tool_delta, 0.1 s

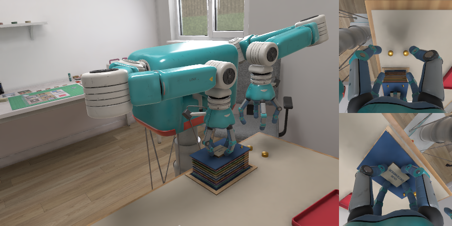R 115 360 635, 0 100 0, 79 0 61, 49, tips 0 -31 123, 25 0 124, 0 31 124, -26 0 124. L 266 335 751, 1 100 -1, 99 -1 -13, 79, tips 0 46 124, 46 0 123, 0 -46 123, -47 0 124. Base. Camera 1308, -3 36 93, 100 8 0

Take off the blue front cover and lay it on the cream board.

R500500501500500500481t500515495i485500492m500480493r516500492 L500500500500500500501t500500500i500500500m500500500r500500500 B500500500
